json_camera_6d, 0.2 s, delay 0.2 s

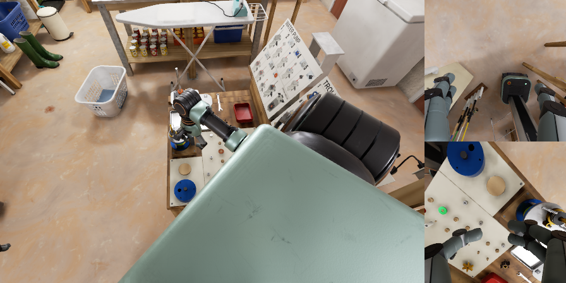R -80 6 829, 0 56 83, -79 -51 34, 36, tips 0 -28 130, 12 26 131, -12 26 131. L -598 326 488, 0 55 84, 64 -64 42, 126, tips 0 75 145, 12 -74 147, -12 -74 147. Base. Head -50 57. Camera 1674, 0 -55 -84
{"right": {"position": [-0.080, 0.006, 0.829], "rotation": [-0.611, 0.657, -0.441, -0.791, -0.509, 0.338], "gripper": 0.036, "thumb": [0.000, -0.028, 0.130], "index": [0.012, 0.026, 0.131], "middle": [-0.012, 0.026, 0.131]}, "left": {"position": [-0.598, 0.326, 0.488], "rotation": [-0.766, -0.539, 0.352, 0.643, -0.642, 0.417], "gripper": 0.126, "thumb": [0.000, 0.075, 0.145], "index": [0.012, -0.074, 0.147], "middle": [-0.012, -0.074, 0.147]}, "base": [0.000, 0.000, 0.000], "head": [-0.871, 0.993]}

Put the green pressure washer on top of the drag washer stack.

{"right": {"position": [0.001, 0.090, 0.839], "rotation": [-0.619, 0.657, -0.430, -0.786, -0.517, 0.340], "gripper": 0.037, "thumb": [0.000, -0.027, 0.130], "index": [0.012, 0.026, 0.131], "middle": [-0.012, 0.026, 0.131]}, "left": {"position": [-0.599, 0.326, 0.489], "rotation": [-0.765, -0.539, 0.352, 0.644, -0.642, 0.417], "gripper": 0.126, "thumb": [0.000, 0.075, 0.145], "index": [0.012, -0.074, 0.147], "middle": [-0.012, -0.074, 0.147]}, "base": [0.000, 0.000, 0.000], "head": [-0.871, 0.993]}
